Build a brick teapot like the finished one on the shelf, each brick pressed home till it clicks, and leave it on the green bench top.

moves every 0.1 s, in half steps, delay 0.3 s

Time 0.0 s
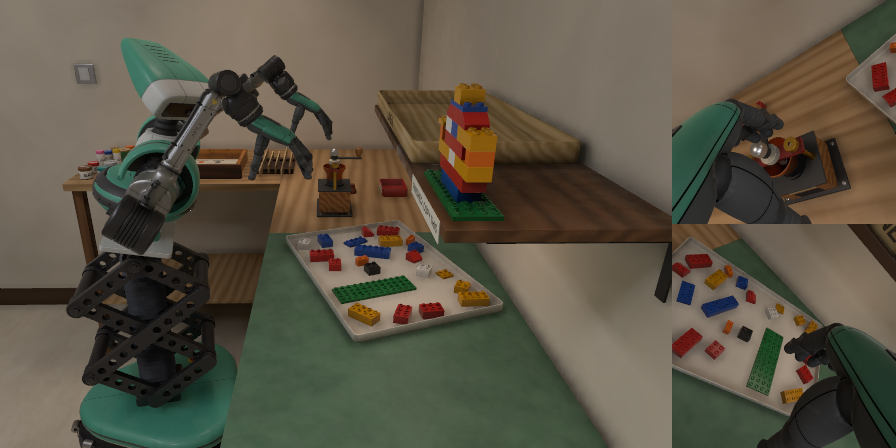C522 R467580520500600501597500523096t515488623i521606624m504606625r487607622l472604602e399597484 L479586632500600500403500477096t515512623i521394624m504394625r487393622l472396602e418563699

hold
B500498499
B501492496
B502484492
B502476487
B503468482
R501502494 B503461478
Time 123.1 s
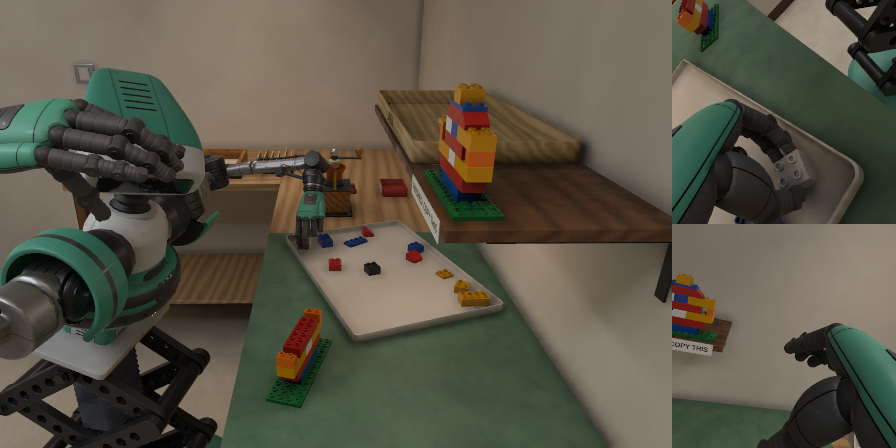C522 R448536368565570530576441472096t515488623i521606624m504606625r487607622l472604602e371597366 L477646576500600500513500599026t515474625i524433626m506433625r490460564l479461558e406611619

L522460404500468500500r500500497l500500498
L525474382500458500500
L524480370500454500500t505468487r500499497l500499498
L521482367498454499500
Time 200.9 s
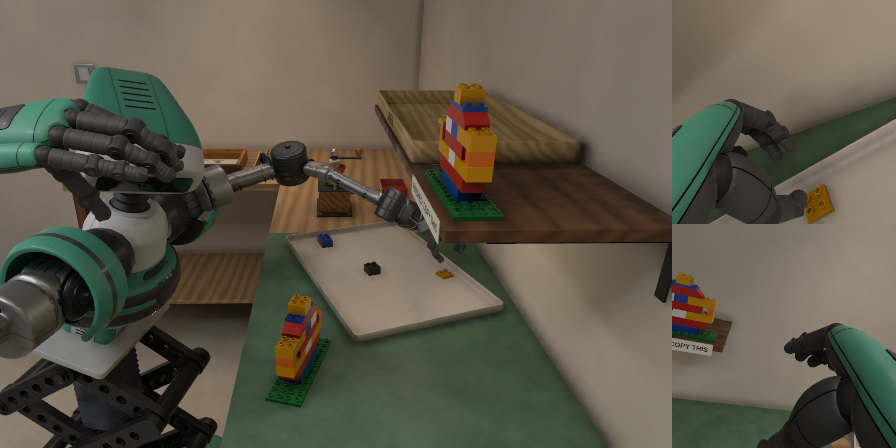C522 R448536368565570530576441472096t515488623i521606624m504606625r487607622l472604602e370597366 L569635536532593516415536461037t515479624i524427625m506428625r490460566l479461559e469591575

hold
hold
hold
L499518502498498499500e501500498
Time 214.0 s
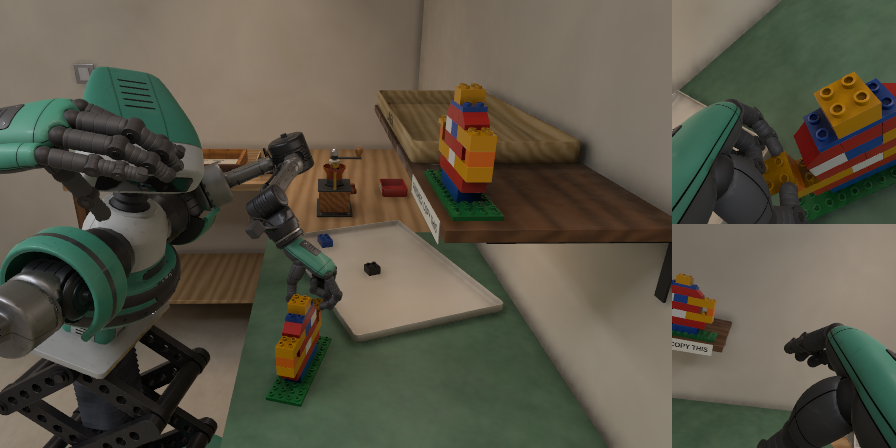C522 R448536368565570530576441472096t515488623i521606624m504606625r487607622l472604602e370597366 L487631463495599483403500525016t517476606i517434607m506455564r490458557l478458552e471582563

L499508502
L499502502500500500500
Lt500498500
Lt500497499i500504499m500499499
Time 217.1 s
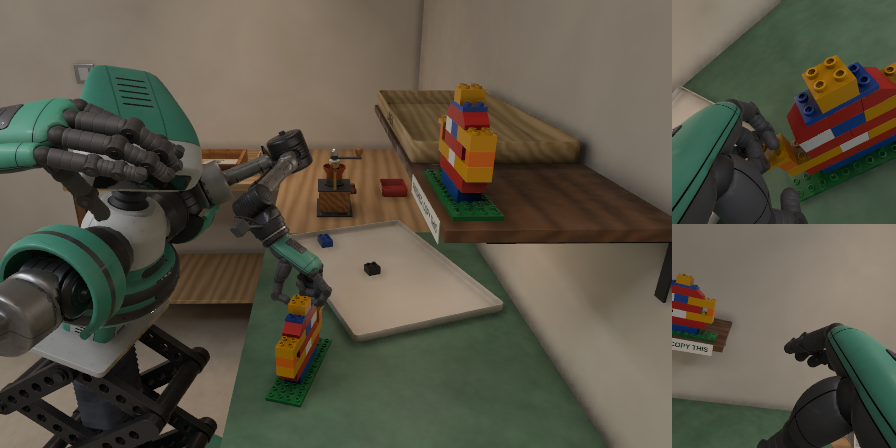C522 R448536368565570530576441472096t515488623i521606624m504606625r487607622l472604602e370597365 L481631465497598482403502525024t516481606i517426606m506456574r490460566l478460559e470581565

L500500500
L500488500e495486502
L500480500e494486499
L500482500
Li500501498
hold
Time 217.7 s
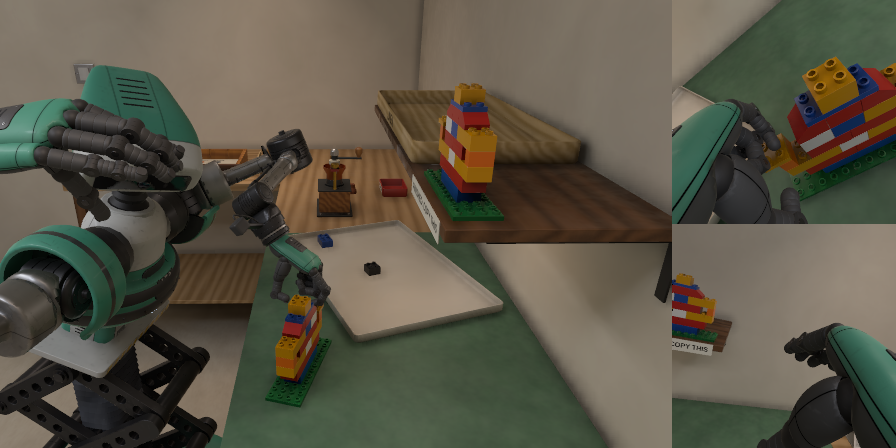C522 R448536368565570530576441472096t515488623i521606624m504606625r487607622l472604602e370597365 L481630465496598483403501525025t516481606i516425609m506456574r490460566l478460559e469580564

L500498500
hold
L500494500t499506503i499495502
L499486502t499510509i499490509
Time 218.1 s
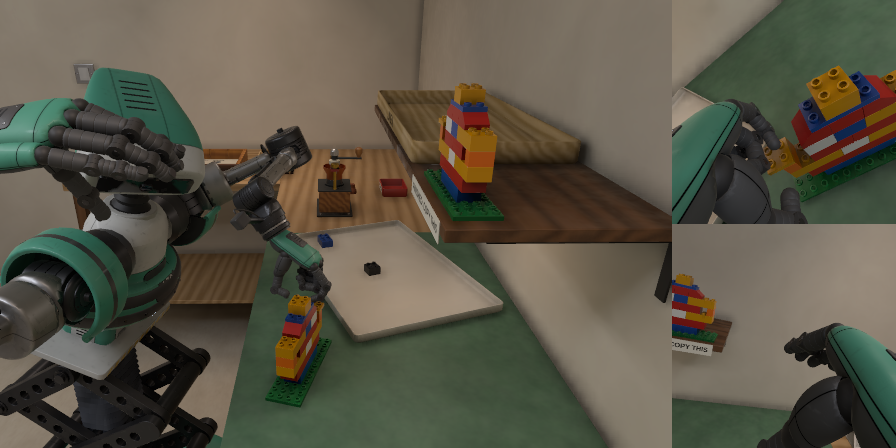C522 R448536368565570530576441472096t515488623i521606624m504606625r487607622l472604602e371597366 L481627465496598483403500525025t516481606i516425608m506456574r490460566l478460559e469579565

L500474504
L500464511
L500458520t499502502
L499454530t500501501
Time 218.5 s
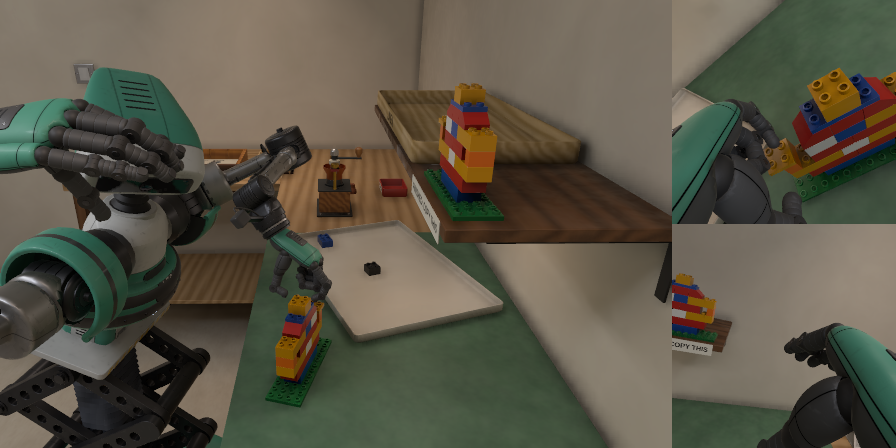C522 R448536368565570530576441472096t515488623i521606624m504606625r487607622l472604602e371597366 L481626465496598483403500525033t516486610i515420612m506456574r490460566l478460559e469578565

L499458541
L499464550e478494549
L498476554
L498484552
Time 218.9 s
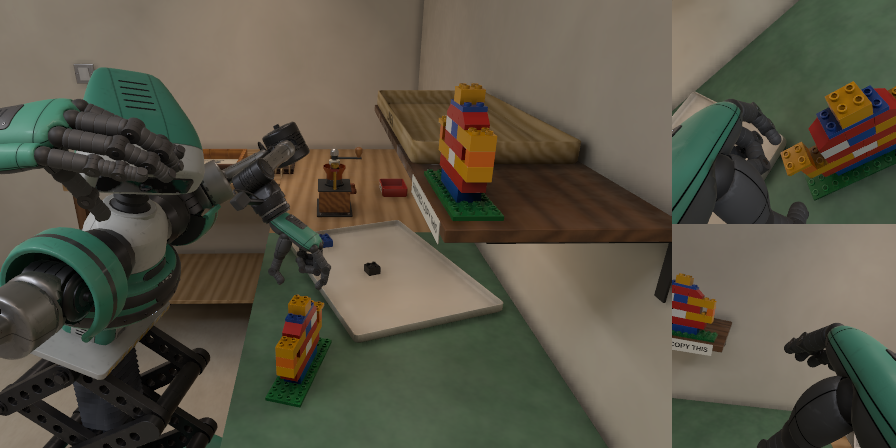C522 R448536368565570530576441472096t515488623i521606624m504606625r487607622l472604602e371597366 L481618469496598483403500525040t515491616i515415617m506456574r490460566l478460559e467577568

L497492545
L500496535
L499498522
L500500511
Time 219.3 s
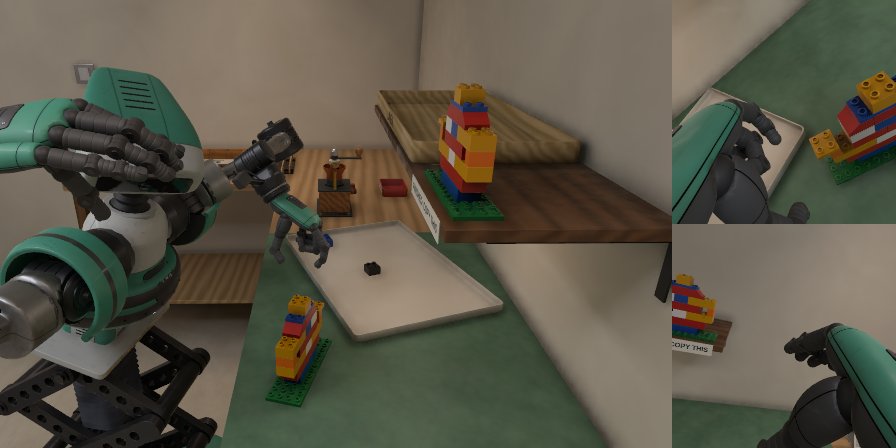C522 R448536368565570530576441472096t515488623i521606624m504606625r487607622l472604602e371597366 L480613479496598483403500525041t515491616i515415617m506456574r490460566l478460559e462577578

hold
L500500500
hold
hold
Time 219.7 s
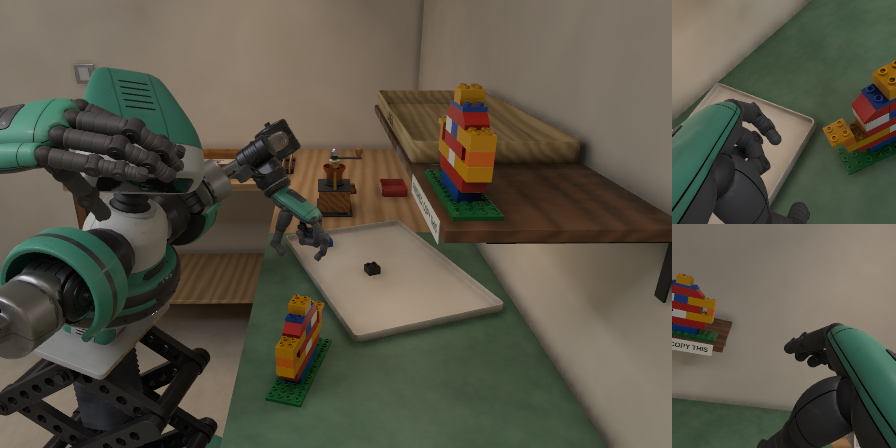C522 R448536368565570530576441472096t515488623i521606624m504606625r487607622l472604602e371597366 L480612484496598483403500525041t515491616i515415617m506456574r490460566l478460559e460579583

hold
hold
hold
hold
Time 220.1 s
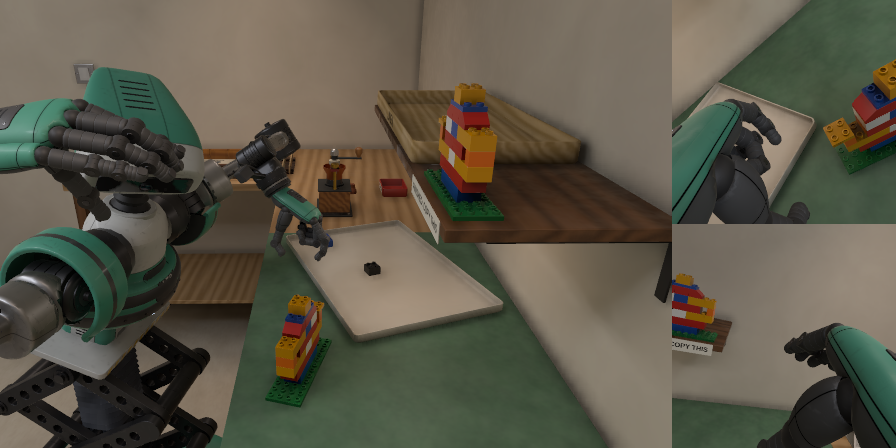C522 R448536368565570530576441472096t515488623i521606624m504606625r487607622l472604602e371597366 L480612484496598483403500525041t515491616i515415617m506456574r490460566l478460559e460579583

hold
hold
hold
hold
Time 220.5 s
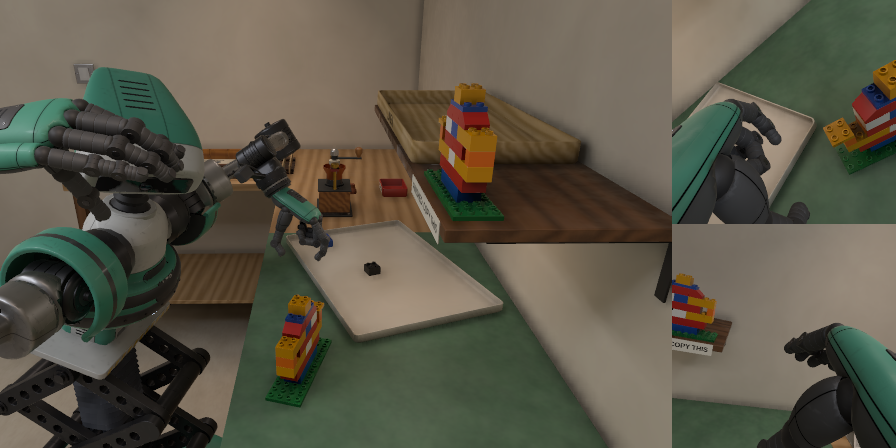C522 R448536368565570530576441472096t515488623i521606624m504606625r487607622l472604602e371597366 L480612484496598483403500525041t515491616i515415617m506456574r490460566l478460559e460579583

done
